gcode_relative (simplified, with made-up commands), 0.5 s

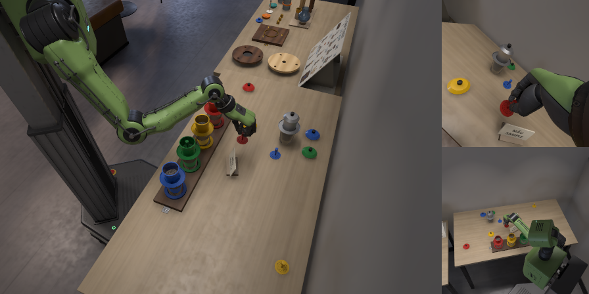R 568 -284 126, 0 0 -100, 91 -42 0, 3, tips 14 37 124, 24 53 126, 6 57 125, -10 42 57. Base. Camera 309 -952 900, 16 62 -77, 97 -26 0

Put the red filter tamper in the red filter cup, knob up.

G91 G1 X-0.3 Y-1.8 Z0.0 A0.0 B0.0 C0.0 S0.0
M100 (base) 0.2 0.0 4.3
